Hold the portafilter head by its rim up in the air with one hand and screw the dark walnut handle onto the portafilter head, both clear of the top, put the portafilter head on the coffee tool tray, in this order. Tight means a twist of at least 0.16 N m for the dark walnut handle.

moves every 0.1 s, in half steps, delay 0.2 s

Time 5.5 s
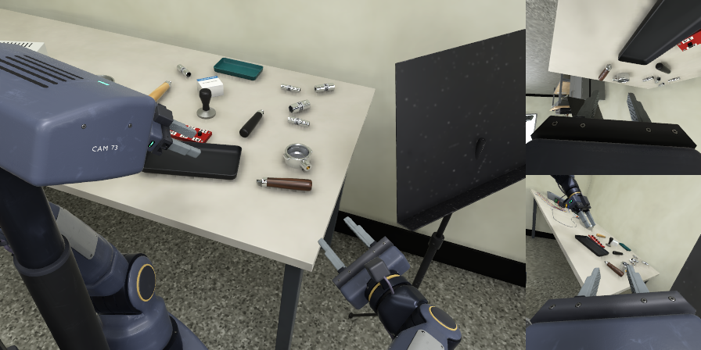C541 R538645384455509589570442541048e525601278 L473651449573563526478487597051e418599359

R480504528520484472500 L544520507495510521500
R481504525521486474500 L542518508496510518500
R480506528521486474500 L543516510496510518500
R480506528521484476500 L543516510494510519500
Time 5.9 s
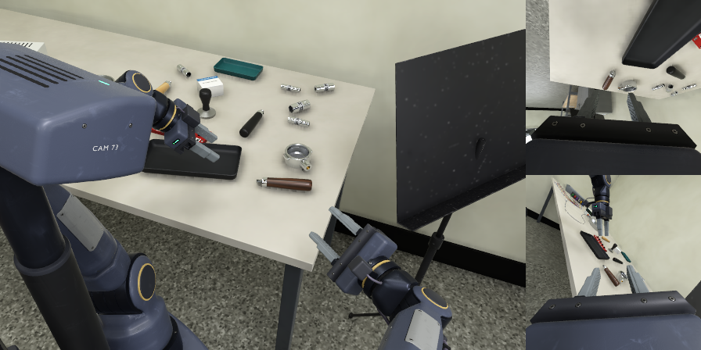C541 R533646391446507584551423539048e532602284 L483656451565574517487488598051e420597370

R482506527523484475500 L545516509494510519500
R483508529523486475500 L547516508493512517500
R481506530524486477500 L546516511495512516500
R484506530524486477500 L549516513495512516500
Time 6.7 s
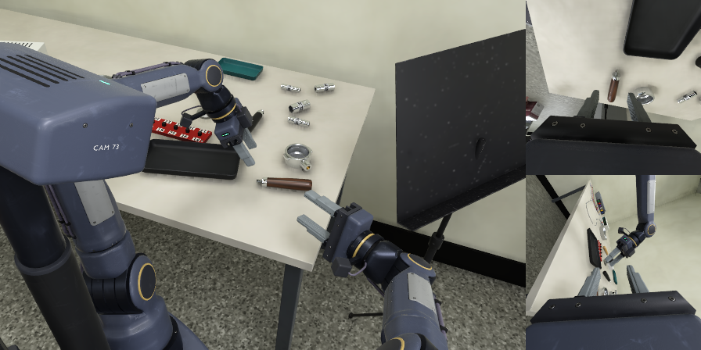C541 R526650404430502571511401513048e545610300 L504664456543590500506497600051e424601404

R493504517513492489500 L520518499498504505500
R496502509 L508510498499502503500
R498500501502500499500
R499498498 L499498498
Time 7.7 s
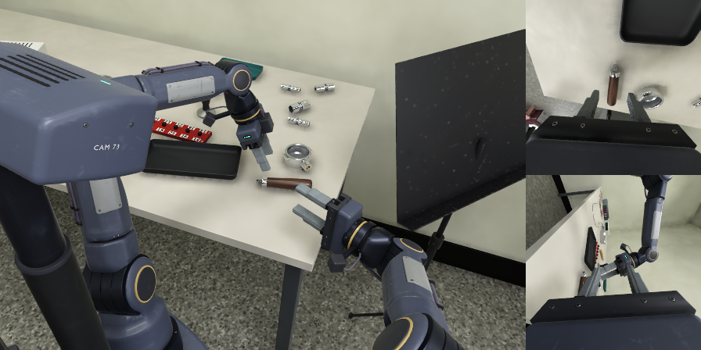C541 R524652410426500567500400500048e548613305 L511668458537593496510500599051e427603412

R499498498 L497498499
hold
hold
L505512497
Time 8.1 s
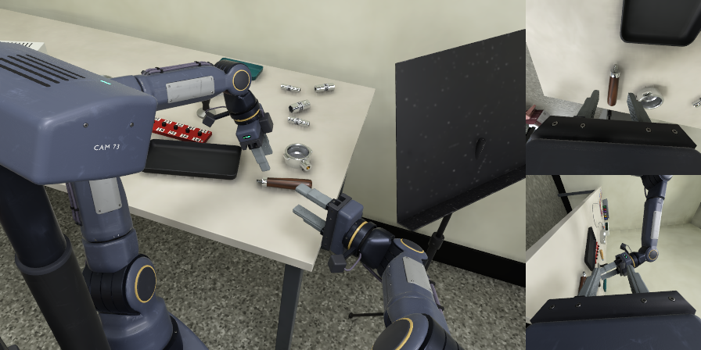C541 R524652410426500567500400500048e548613305 L510668458537593496510500599051e427603412

L514530497
L521548498
L526558498
L523556497
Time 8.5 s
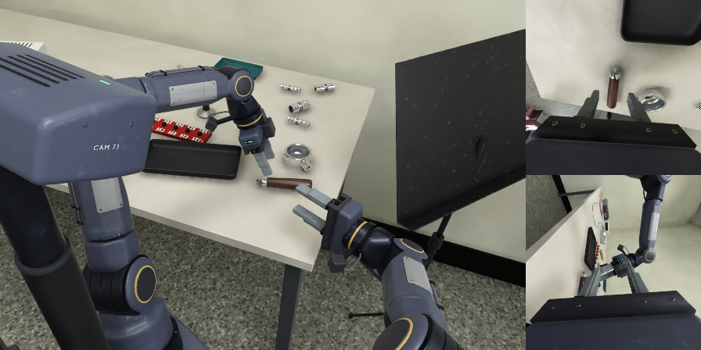C541 R524652410426500567500400500048e548613305 L514676458537593496510500599051e428605416

L518548496
L512532496
L508518498
L505508497
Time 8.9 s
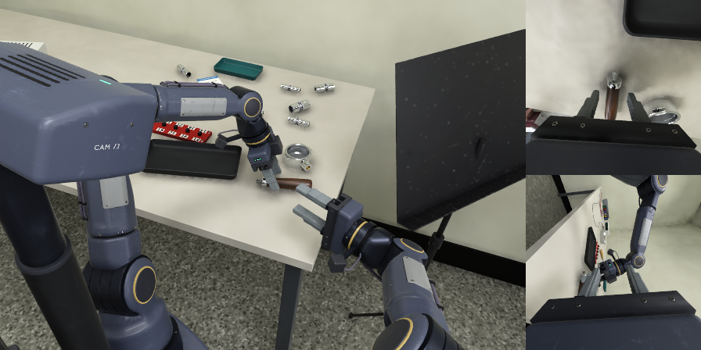C541 R524652410426500567500400500048e548613305 L518685457537593496510500599051e431608421

L501502497
hold
L499498498500500500460
L499498498500500500460
L499498498500500500460
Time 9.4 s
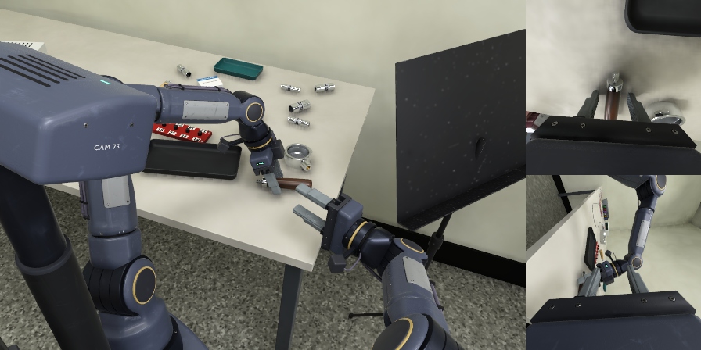C541 R524652410426500567500400500048e548613305 L518686457537593496510500599051e432608422

L499498498500500500460
L499498498500500500470
hold
hold
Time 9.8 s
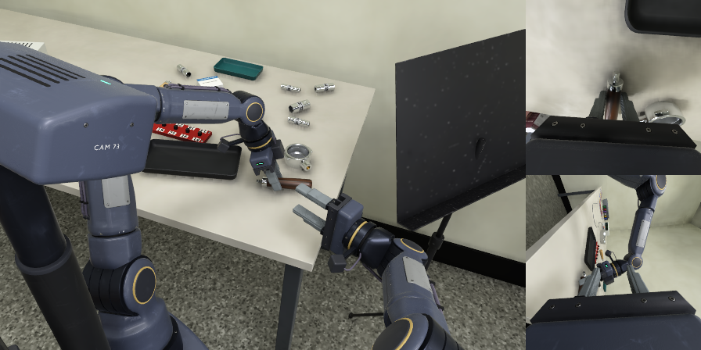C541 R524652410426500567500400500048e548613305 L518686457537593496510500599025e432608422

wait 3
L498478496500506500500e495502503
L495456494501512502500
L487436488502520504500
L483422479502530504500
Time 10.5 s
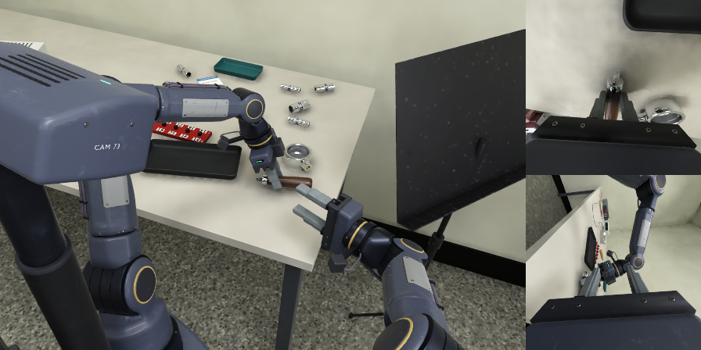C541 R524652410426500567500400500048e548613305 L518682457537593494515500599025e431608421

R494498501 L473422469501534502500
R487498506 L463432462501536502500
R482498513 L457440454501536502500
R478500518 L453446450499536503500
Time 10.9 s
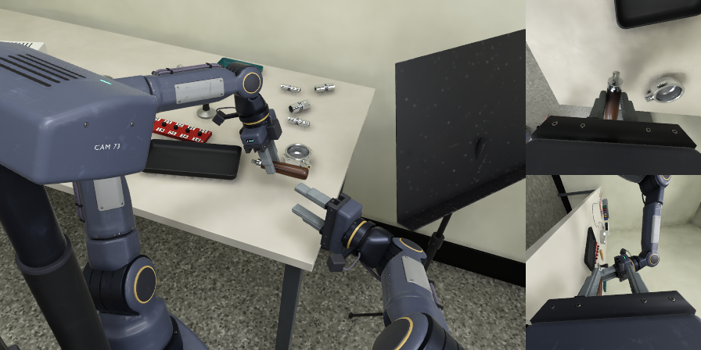C541 R523651411426500567500400500048e548613306 L512666451533594487539499592025e428604415

R474498520502500499500 L445454445498534501500
R475498517 L445460443498532501500
R480498514 L453470450500526500500
R487500509 L465480462500518500500
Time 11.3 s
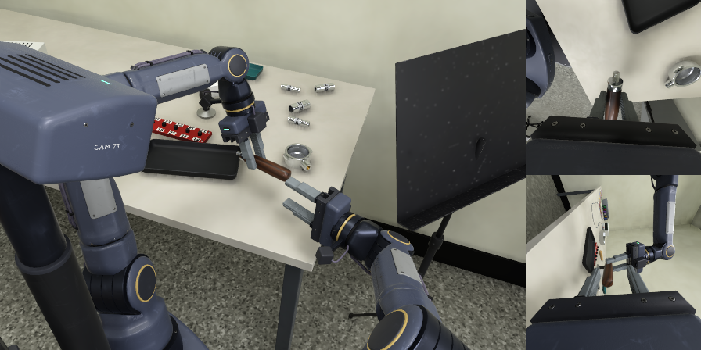C541 R517651416426500567500400500048e547613309 L500655438527594479563499578025e424600402

R494500505 L481490480498508501500
L492496493
hold
hold
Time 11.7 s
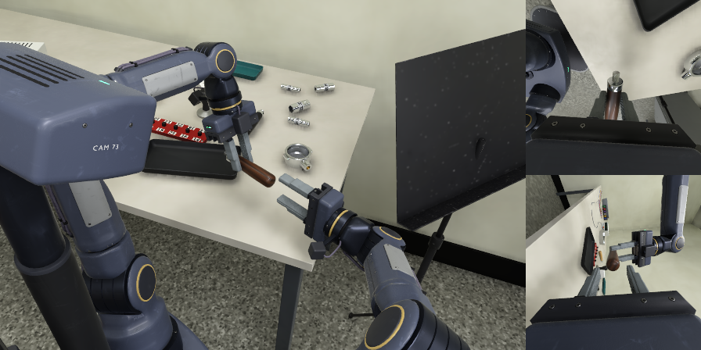C541 R516652417426500567500400500048e547613310 L496653435526594477567500574025e422599397

R485498510500502500497
R468498525
R452498538
R446498545
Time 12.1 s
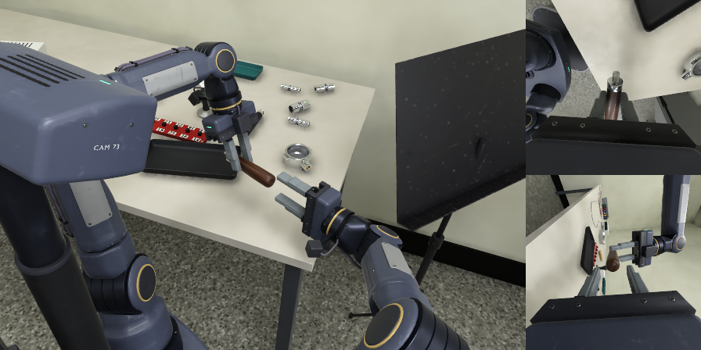C541 R513652420426500568500400500048e547614312 L496653435526594477567500574025e422598397

R455500536
R473498522
R488498508
R496498500
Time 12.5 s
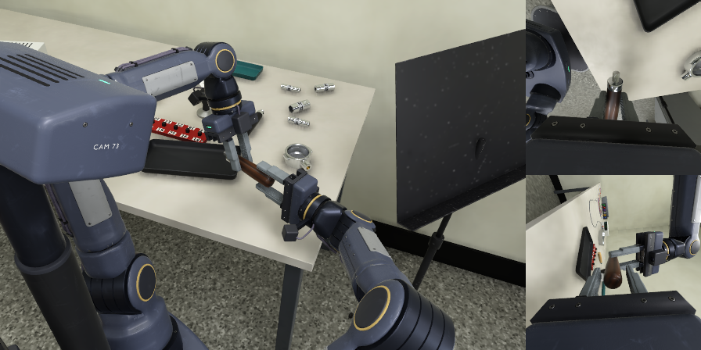C541 R504652428426500567500400500045e545615319 L496653435526594477567500574025e422599397

hold
R499498498500500500460
R499498498500500500460
R501498497500500500460
hold
R499498498500500500462
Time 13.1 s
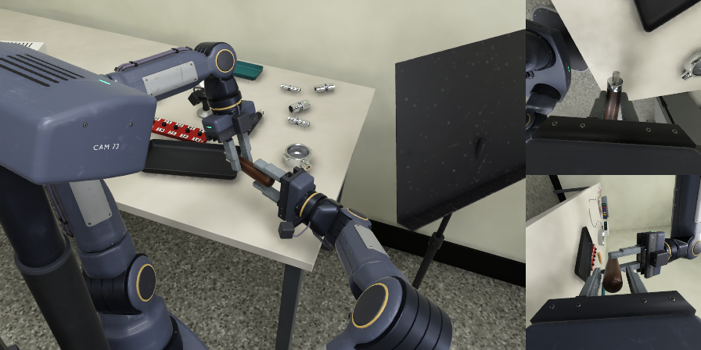C541 R503652428426500568500400500045e545615319 L496653435526594477567500574025e422599397

R499498498
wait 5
L499500498500500500519
hold
hold
hold
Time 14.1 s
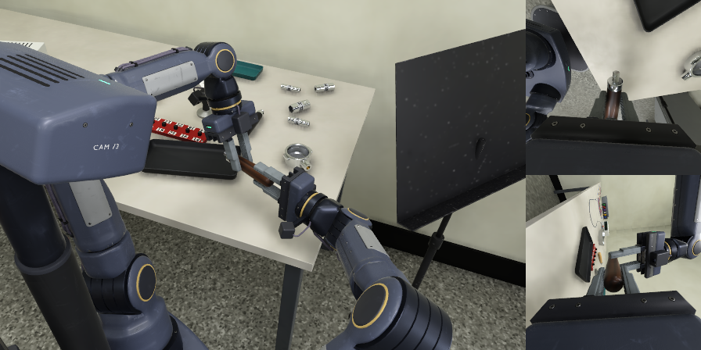C541 R504652428426500568500400500029e545615319 L496653435526594476567500574025e422599397

hold
hold
L497488499
L493470504
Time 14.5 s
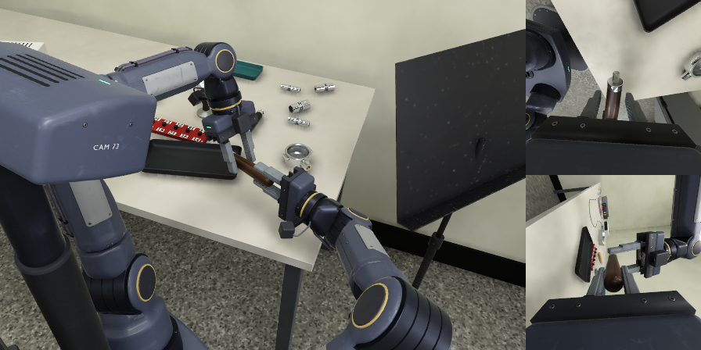C541 R504652428426500568500400500029e545615319 L496654435526594476567500574044e422599397

L489454510504506500500
L489446519513514498500
L497448530519520497500
L510458542521524498500
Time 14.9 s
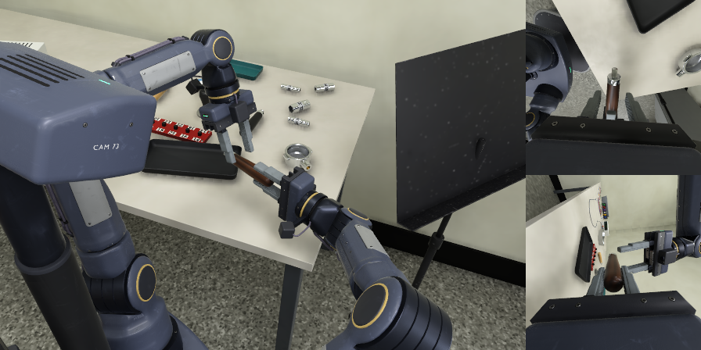C541 R504652428426500568500400500029e545615319 L494645438525595479570497571044e422599397

R503498496 L522476545521526498500
R507496492500502500500 L530490546522526500500
R513492487500504500500 L530500543523526502482
R519490484500506500500 L531508540521528503500e518518549
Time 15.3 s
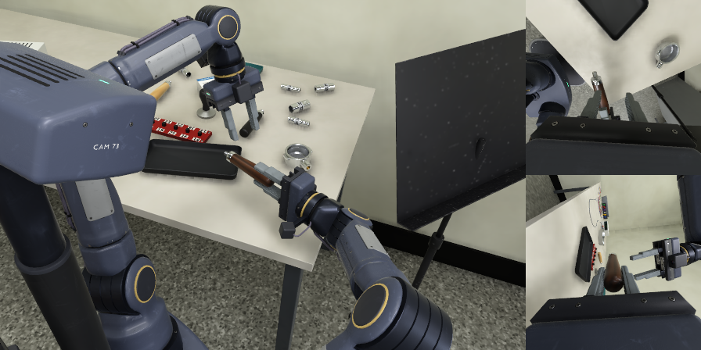C541 R504651428427500568500400500029e545615318 L499639448523597490583486554044e425601407

R524488481502508499500 L532512538521528503500e519520547
R527486482502508499500 L530516538521526503500
R526486480500508500500 L530516534521526503500
R528486479500510500500 L528518533522528504500
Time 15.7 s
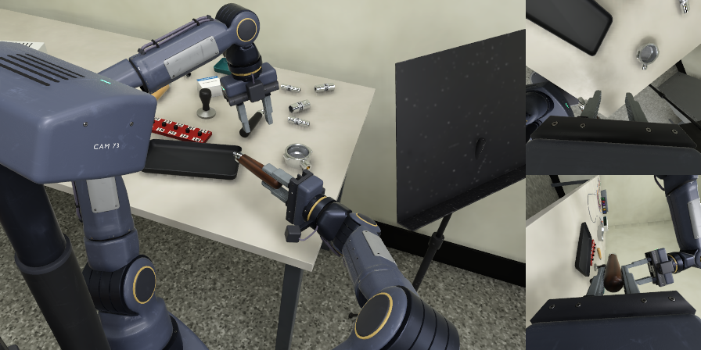C541 R510649424431500572500400500029e545612313 L507642458520598503593480531026e430605416

R530488479500512500500 L528522533523528506500
R526488480501512502500 L527524531521526505500
R528488479502512499500 L528526533521526507500
R528488479502510499500 L528528533521528510500
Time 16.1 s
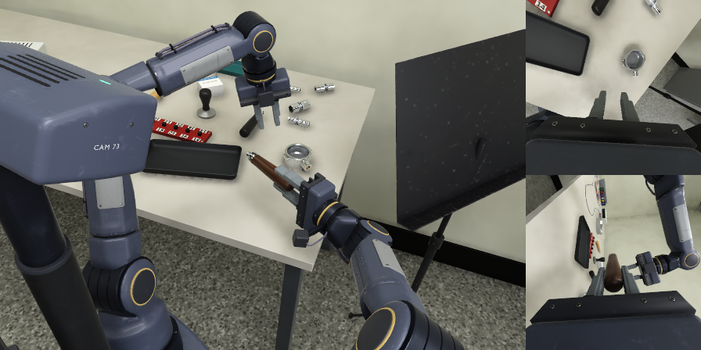C541 R516647420437500578500400500029e543610306 L512647465518598513598481510026e434608422

R528488479500510500500 L527530531521526510500
R529486481500510500500 L525536532521526510500
R526486480500508500500 L521538530519526511500
R526488480501508502500 L520542530519524511500
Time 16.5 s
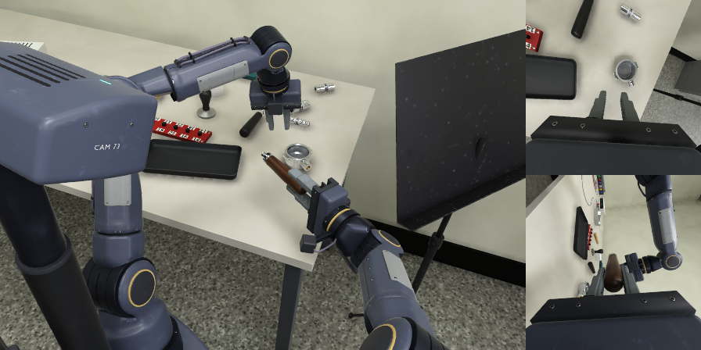C541 R522644416443500582499400500029e541608300 L518654473514596525599489487026e439611426

R521490483501508502500 L515538526515520508500e513516521
R516492487 L512534519513516507500
R509494491502502499500 L505522511507510505500
hold
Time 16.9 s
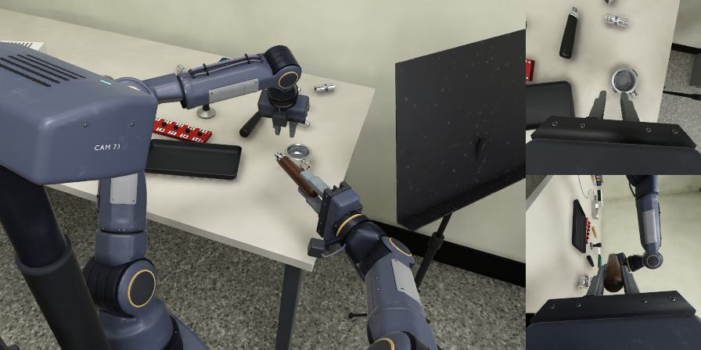C541 R527642413448500585500400500029e540606296 L522663479512593534596498471026e442614430

hold
hold
hold
L500514504502500499500
L504532512
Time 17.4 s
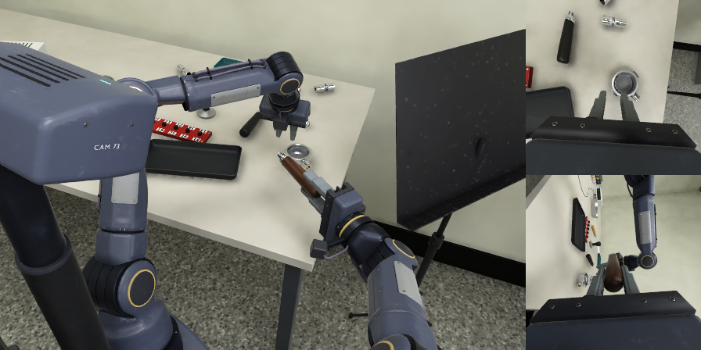C541 R528642413448500586500400500029e540606295 L522664479511593535595500469026e443614430

L505552520
L508566525
L507564523
R499498498500500500500 L506550517
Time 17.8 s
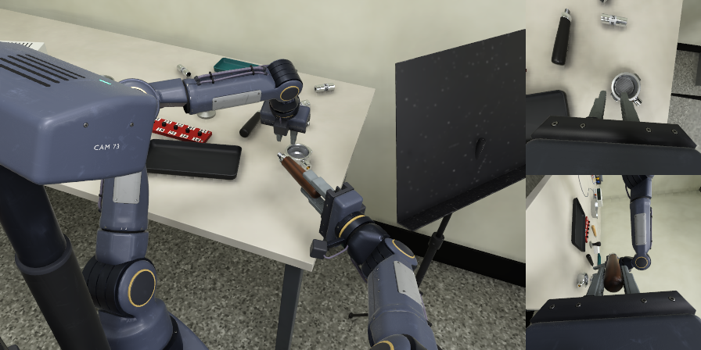C541 R528642413448500586500400500029e540606295 L523673483511593535595500469026e444617434

L504534512e504520518
L502522508
L502510504
L500502500
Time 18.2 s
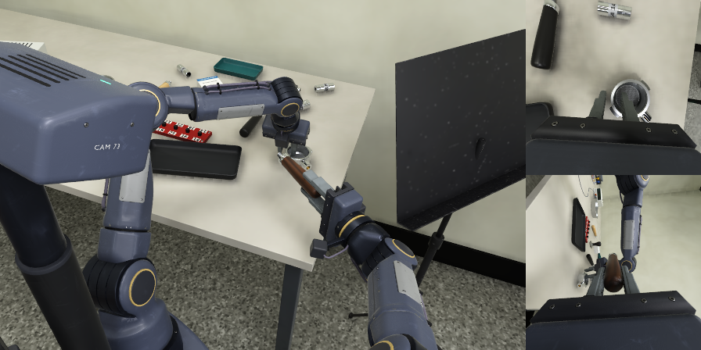C541 R528642413448500586500400500029e539606295 L525684487511593535595500469026e446621437

hold
L498496496500500500474
L499498498
L499498498
hold
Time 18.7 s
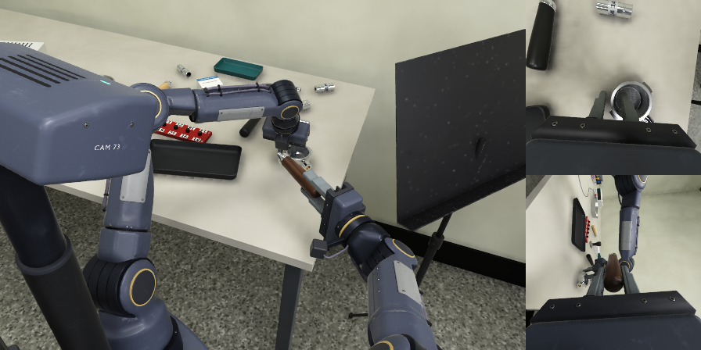C541 R528642413448500586500400500029e539606295 L525685487511593535595500469026e446621437

hold
hold
hold
hold
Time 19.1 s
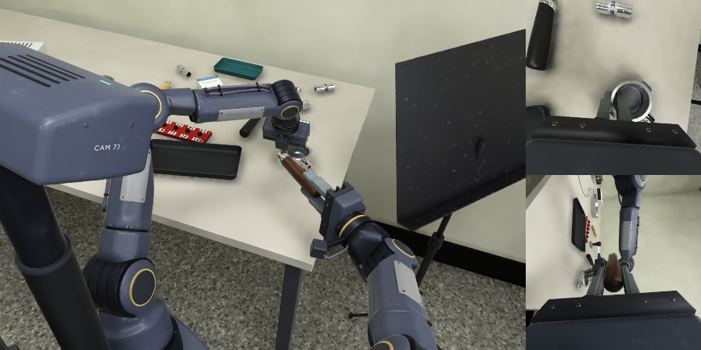C541 R528642413448500586500400500029e540606295 L525685487511593535595500469009e446621437

L496478497
L492454493
L484428481501498497500
L472414471
L458412461500498500500
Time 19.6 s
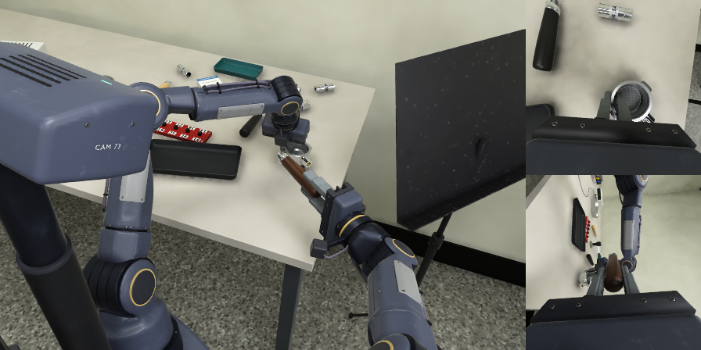C541 R528642413448500586500400500029e539606295 L523676486511593535595500470009e444618434

L449418452500496500500
L445424443
L442430437500498500500
L441436431500496500500
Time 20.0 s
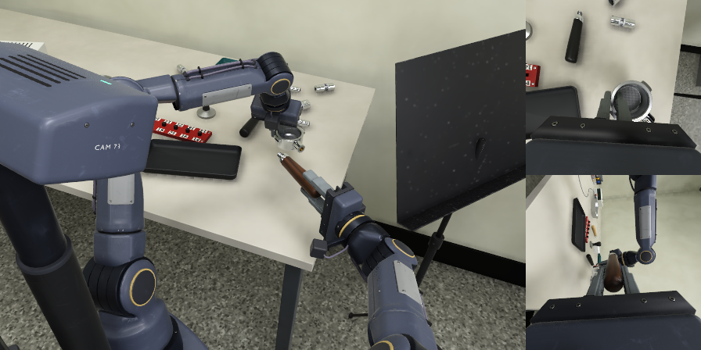C541 R528642413448500585500400500029e540606295 L513659476511593536596500471009e435609423

L445442427
L453448419
L463458418500496500500
L483474435
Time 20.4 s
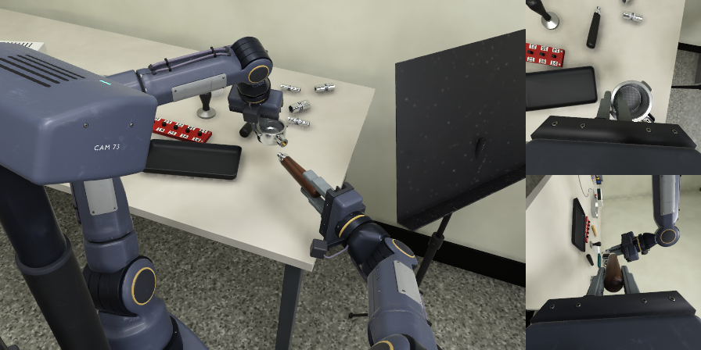C541 R528642413448500585500400500029e540606295 L502648462510593536596500473009e425601405

L498486456
L504494480
hold
L499498498499500498500
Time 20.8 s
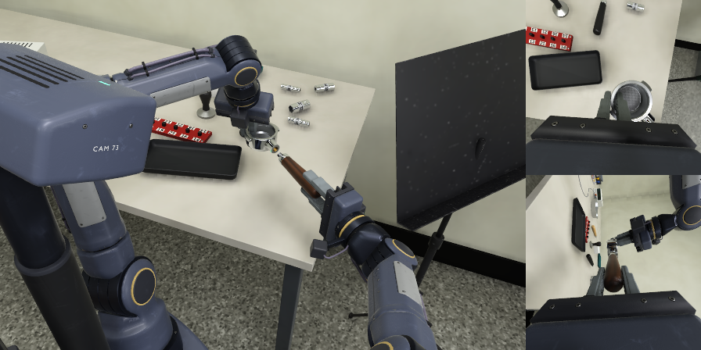C541 R528642413448500586500400500029e540606295 L499643450509593536597500474009e422599398

L499498498
hold
L504498496499506498500
L510498493499510498500
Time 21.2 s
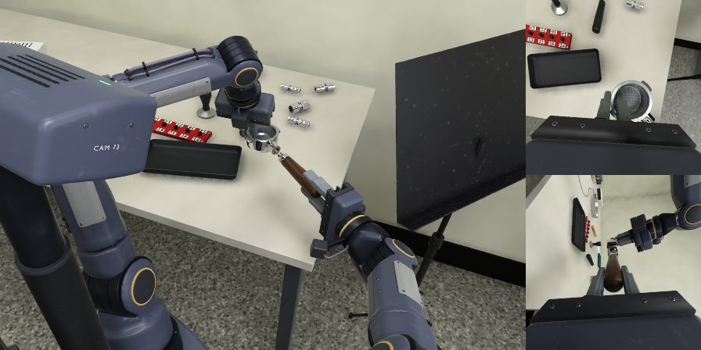C541 R528642413448500586500400500029e540606295 L499643450510593536597500474009e422599398

L507498492499508498500
L504498494
L500496496
hold
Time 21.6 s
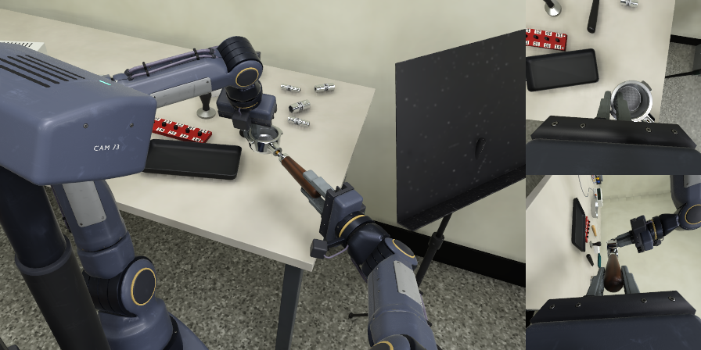C541 R528642413448500586500400500029e540606295 L501644449512593535595499469009e422599398

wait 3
L500498496
L501498493
L503498492
L503496492
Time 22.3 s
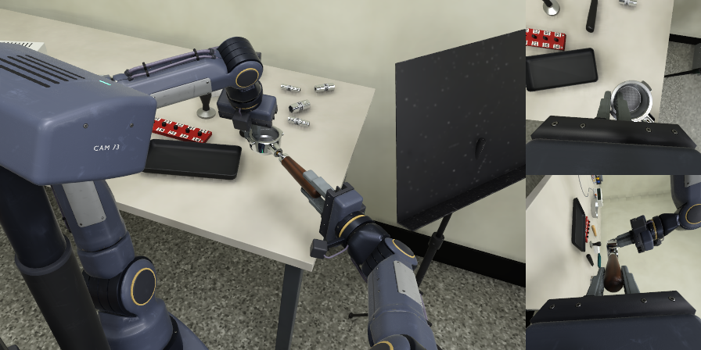C541 R528642413448500586500400500029e540606295 L501644449512593535595499469009e422599398

L504496491
L503498492
hold
R497498499 L497496499
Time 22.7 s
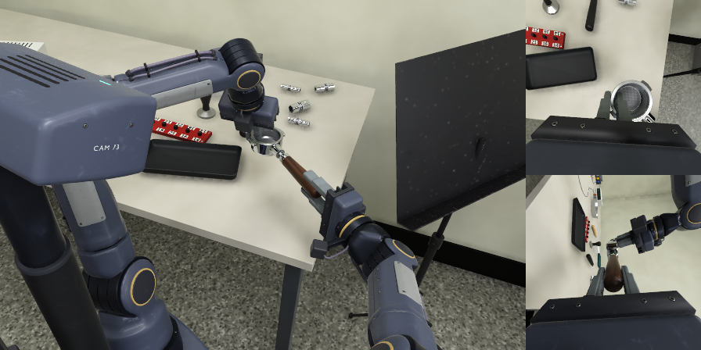C541 R528642412448500586500400500029e540606295 L502644448512593535595499470009e423599399

hold
hold
hold
hold
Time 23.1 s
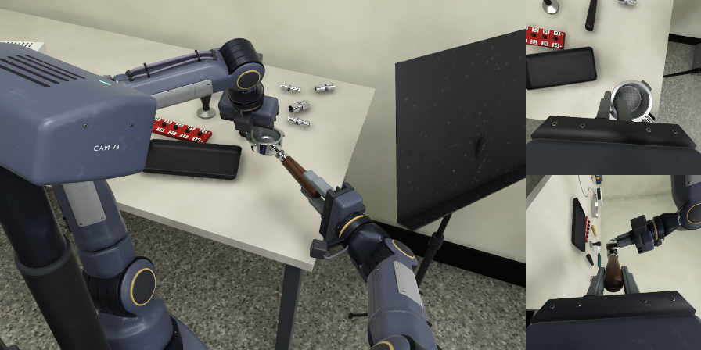C541 R528642412448500586500400500029e540606295 L502644448512593535595499470009e423599399

hold
R499498498492500515500
R498498501472500547500
R496498502457500571500
R496498504453500577500
R496498504453498577500
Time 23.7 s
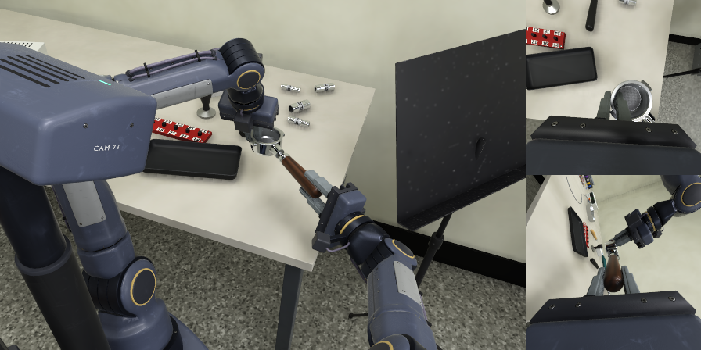C541 R528642413448500586531407518029e539606295 L502644448512593535595499470009e423599399

R496498502453498580500
R496498500453500580500
R494498501453500577500
R495498503453498580500
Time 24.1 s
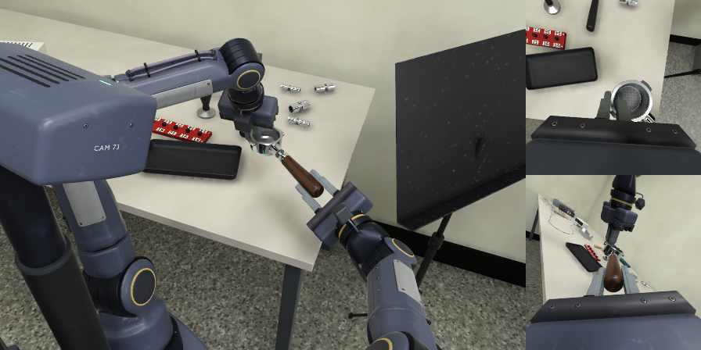C541 R528642413449500586579460547029e539606296 L502644448511593535595500470009e423599399

R495498503453498580500
R494496501453498580500
R494496501453498580500 L503496492499504498500
R494496501453498580500
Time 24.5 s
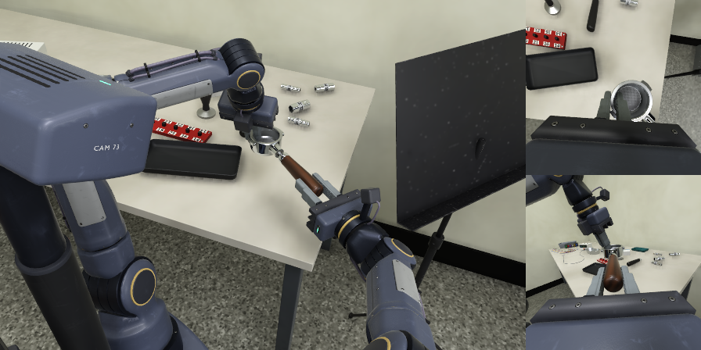C541 R528642413449500586584520550029e539606296 L501644448511593535596500470009e423599399

R494496501453498581500
R494496501453498580500
R496496500453498581500
R496496500454498579500
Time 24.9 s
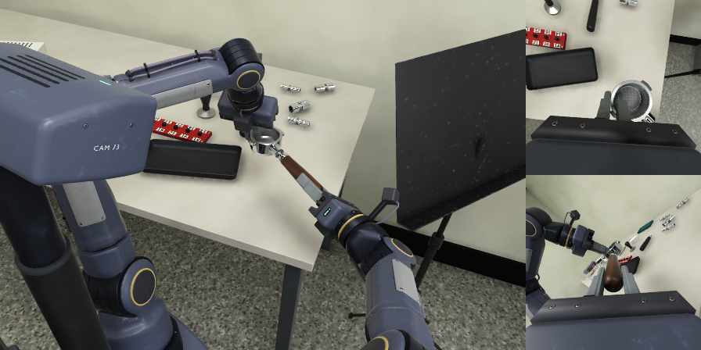C541 R528642413449500586553579531029e539606296 L501644448511593535595500470009e423599399

R496496500454498579500
R494496501454498579500
R494496501454498579500
R496496500467498559500
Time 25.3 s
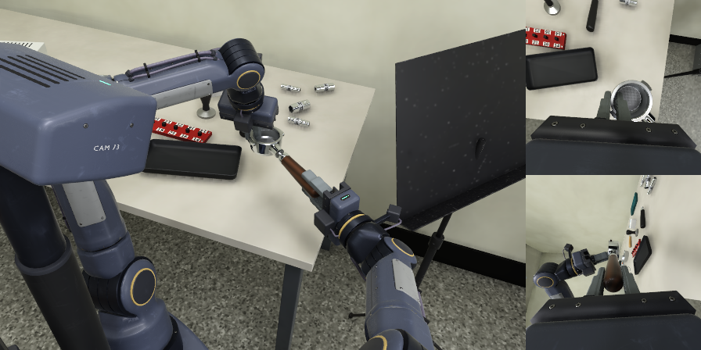C541 R528643413449501586496600497029e538605296 L502644448511593535595500470009e423599399

R496496500487500527500
hold
hold
R496494502503500501511
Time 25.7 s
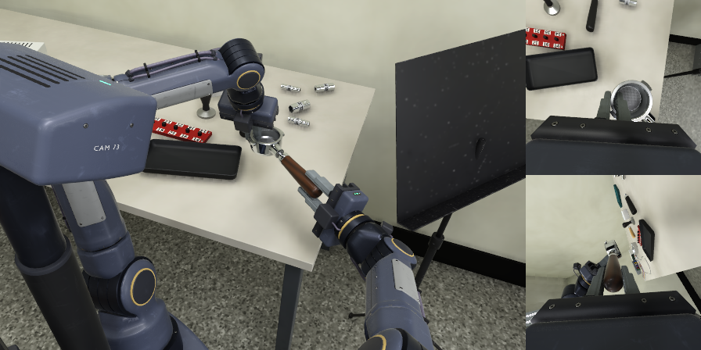C541 R528643413449501586470593481029e538605296 L502644448511593535595500470009e423599399

hold
hold
R496496500 L502498495
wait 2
R499498498500500500500
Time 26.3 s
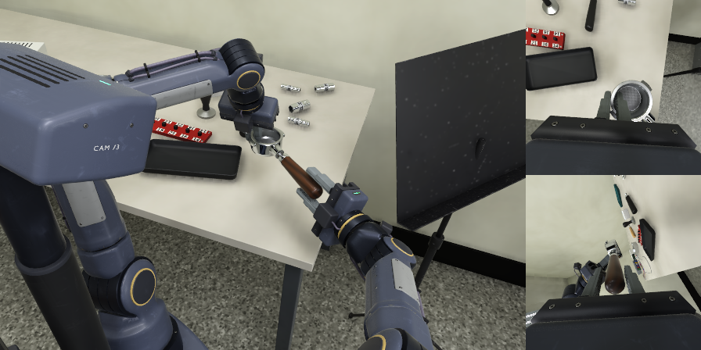C541 R527642413448500586469593482040e538605297 L502644448512593535595500469009e423599399

hold
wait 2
R494500496507504487500
R490500494517508471500
R492498493532506444500
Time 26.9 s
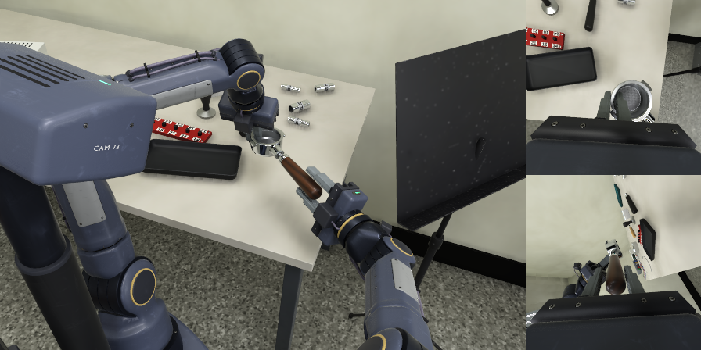C541 R527642413449500586470594482040e538605296 L502644448512593535595500469009e423599399

R498498496546502417500
R499498498551500405500
R499498498554500402500
R498498496555500403500
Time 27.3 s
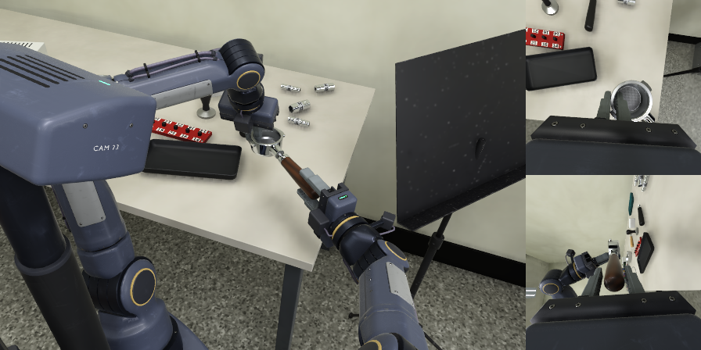C541 R526642413452500588518598510040e537605295 L502644448512593535595500469009e423599399

R497500499555498403500
R497500499553498404500
R499498498555500403500
R498498496555500403500
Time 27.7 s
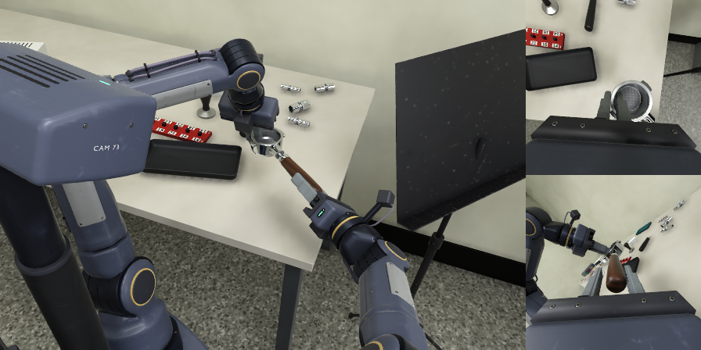C541 R526642413451500587580541544040e537605295 L502644448512593535595500469009e423599399

R499498498553500404500
R499498498553500404500
R499498498555500403500
R499500498555500403500
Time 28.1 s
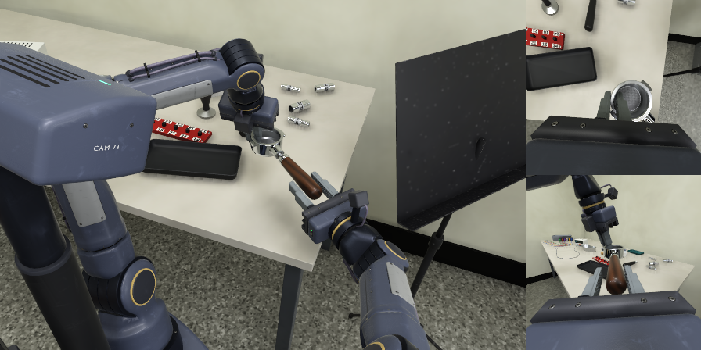C541 R526642413452500588583470546040e538605294 L502644448512593535595500469009e423599399

R499500498551500410500
R499498498538500432500
R499498498524500454500
R499498498519500466500
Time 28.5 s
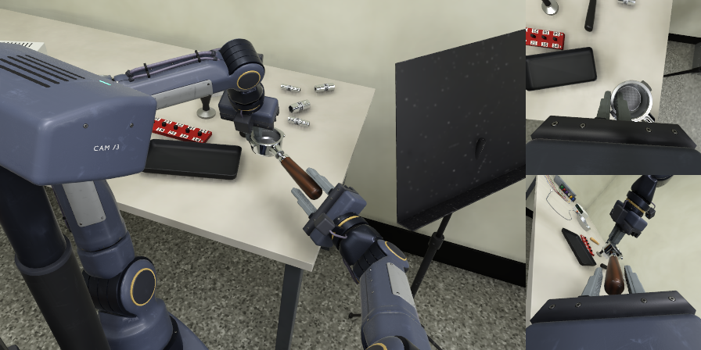C541 R526642413452500588540411522040e538605294 L502644448512593535595500469009e423599399

R499498498518500469500
R499498498518500469500
R498500496520500463500
R498500496531500442500e495498503
